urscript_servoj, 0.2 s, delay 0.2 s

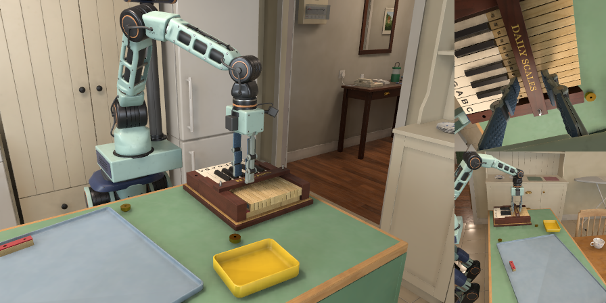R joints 7 29 33 90 -17 66 -60, 523 149 103, -1 0 -100, 100 0 -1, 45. Torso joints 303. Base. Camera 1254 -379 472, -79 52 -32, 55 84 0
servoj([0.1212, 0.5101, 0.5734, 1.5738, -0.2936, 1.1532, -1.0512])
rq_move(172)
set_torso([0.303])
set_base([0.000, 0.000, 0.0000])

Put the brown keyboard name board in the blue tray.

servoj([0.1179, 0.5214, 0.5688, 1.5856, -0.3006, 1.1319, -1.0462])
set_base([0.000, 0.000, 0.0001])
